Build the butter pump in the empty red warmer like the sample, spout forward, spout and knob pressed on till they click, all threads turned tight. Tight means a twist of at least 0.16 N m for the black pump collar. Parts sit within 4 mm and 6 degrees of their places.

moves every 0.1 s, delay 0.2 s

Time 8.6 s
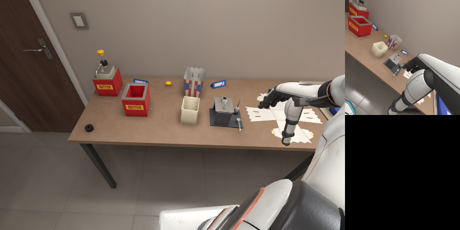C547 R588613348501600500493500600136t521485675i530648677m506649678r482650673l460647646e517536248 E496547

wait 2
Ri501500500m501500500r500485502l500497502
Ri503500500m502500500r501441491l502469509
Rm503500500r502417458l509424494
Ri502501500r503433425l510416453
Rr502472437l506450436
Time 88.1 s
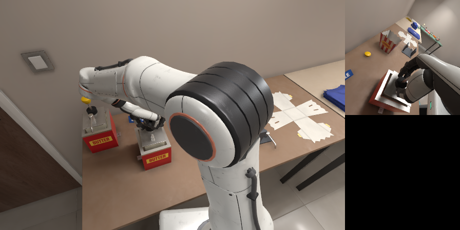C547 R474641367500600501597500524036t519539676i535596678m509598678r486561579l469560572e512539286 E496547

R511482489t501494500i500505500m500505500r500499502l500499502
R521485482t501502500i499497500m500496499r500496514l501496512
R534492482t501504500i499495500
R546499489499501500500l501498508
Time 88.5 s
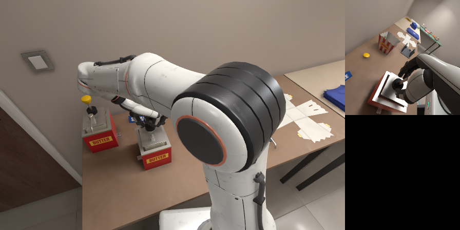C547 R476635365500600502597500524043t520535676i535599678m509601678r486561580l469559573e515537283 E496547

R554506499499502500500t500499500i499500500m500500501
R557510507t501504500i500498500m500498500l501500500
R557512512500502499500t500501500m500498500
R557514515t500503499m500497499
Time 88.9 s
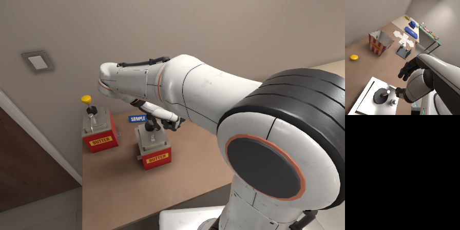C547 R494635361499600501597501523035t521539676i533594678m509596678r486557593l470555585e527534274 E496547

R557515517500502498500t501510497i499494498m500494498r500501497l500501497
R557515518500502498500t500501500i500499500m500499500r500500501l500500501
R556516518501502499500t500505499i500497499m500498499r500500498l500500499
R555516518501502499500t501510498i499495499m500496499r500500496l500500496
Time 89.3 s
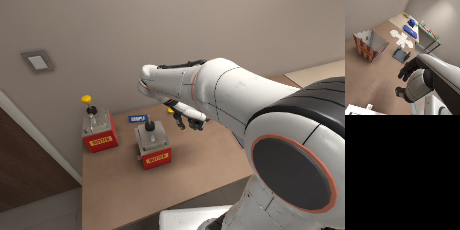C547 R519641367499600500598501520026t522544675i533591677m509592677r486557592l470556584e531533272 E496547

R555516518501502498500t500495502i500503501m500502501r500500501l500500501
R556517518m500503502l500500502
R556518518501501498500t499490502i501505501r500500503
R557518517r500500501l501500501
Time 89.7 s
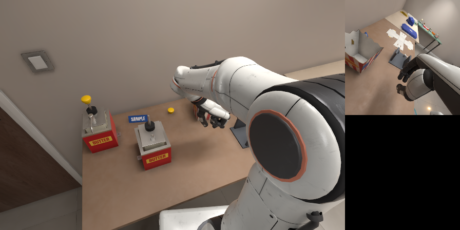C547 R543648375498600500598502518017t522550674i533588677m509589676r486557590l469556582e533534276 E496547

R557517516501501498500
R556516515
R556517514501501499500
R557517512501501499500
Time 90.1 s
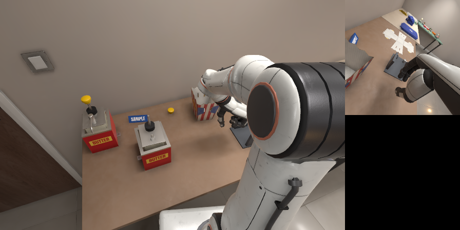C547 R565655382499600500599502517031t521540676i534593678m509592678r486557593l470556584e536535285 E496547

R559516509
R559515507501501498500
R558514504
R556513501501501498500
